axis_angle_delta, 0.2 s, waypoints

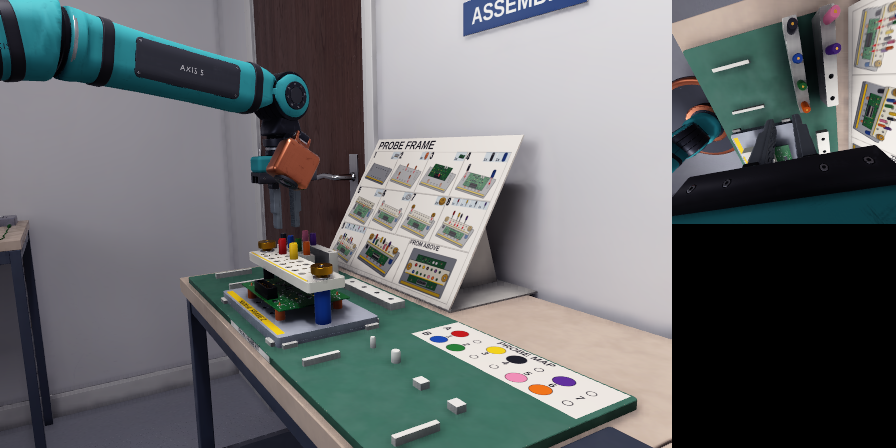R 595 132 122, 0 -1 -100, 100 -7 0, 23. Camera 178 -729 265, 51 84 -16, 85 -52 -3

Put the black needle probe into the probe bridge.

position: 2.6 6.3 -1.2; rotation: 0.98 -0.15 0.10 0.5
